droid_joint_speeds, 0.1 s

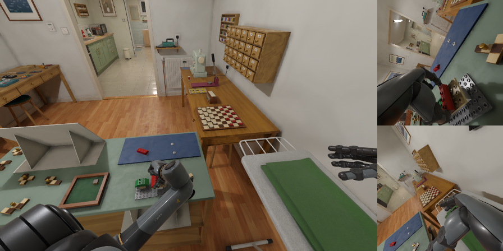R joints 11 70 3 114 -80 56 -122, 505 -163 397, -2 88 -47, 96 -11 -25, 96, tips 17 -13 122, 29 106 123, 6 107 125, -18 107 121. L joints -11 15 -16 114 -39 -99 46, 392 374 78, -31 39 -87, -69 -72 -8, 38, tips 16 -10 124, 27 -82 125, 6 -45 63, -14 -43 57. Torso joints 694. Camera 125 42 683, 69 39 -60, 49 -87 0

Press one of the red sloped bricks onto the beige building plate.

[-0.01, 0.00, 0.01, 0.01, 0.00, 0.00, 0.00, 0.00, 0.000, 0.000, 0.000, 0.000, 0.000, 0.000, 0.000, 0.000, 0.000, 0.000, 0.000, 0.000, -0.04, 0.02, 0.02, 0.03, 0.01, 0.02, -0.01, 0.77, 0.000, 0.000, 0.000, 0.000, 0.000, 0.000, 0.000, 0.000, 0.000, 0.000, 0.000, 0.000, 0.000]
